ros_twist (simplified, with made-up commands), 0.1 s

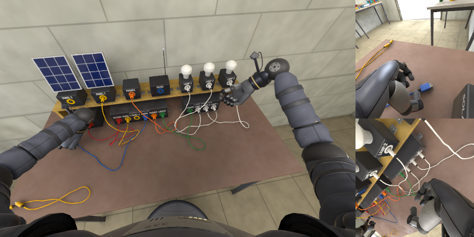R 565 -181 231, -17 95 -26, 28 -20 -94, 7, tips 18 31 106, 18 63 108, 6 44 74, -10 41 66, -21 39 59. L 454 535 30, 24 35 -91, 82 -58 0, 16, tips 17 -26 106, 17 -69 108, 6 -44 74, -10 -40 66, -21 -39 60. Base. Head 0 53. Camera 125 0 655, 61 0 -80, 0 -100 0

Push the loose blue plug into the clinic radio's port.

right_twist: {linear: {x: 0.000, y: 0.000, z: 0.000}, angular: {x: 0.00, y: 0.00, z: 0.00}}
right_gripper: {position: 0.007}
right_thumb: {thumb_x: 0.000, thumb_y: 0.000, thumb_z: 0.000}
right_index: {index_x: 0.000, index_y: 0.000, index_z: 0.000}
right_middle: {middle_x: 0.000, middle_y: 0.000, middle_z: 0.000}
right_ring: {ring_x: 0.000, ring_y: 0.000, ring_z: 0.000}
right_little: {little_x: 0.000, little_y: 0.000, little_z: 0.000}
left_twist: {linear: {x: 0.003, y: 0.008, z: -0.042}, angular: {x: 0.00, y: 0.00, z: 0.00}}
left_gripper: {position: 0.016}
left_thumb: {thumb_x: 0.000, thumb_y: 0.000, thumb_z: 0.000}
left_index: {index_x: 0.000, index_y: 0.000, index_z: 0.000}
left_middle: {middle_x: 0.000, middle_y: 0.000, middle_z: 0.000}
left_ring: {ring_x: 0.000, ring_y: 0.000, ring_z: 0.000}
left_little: {little_x: 0.000, little_y: 0.000, little_z: 0.000}
cmd_vel: {linear: {x: 0.000, y: 0.000}, angular: {z: 0.00}}
head: {pan: 0.00, tilt: 0.00}
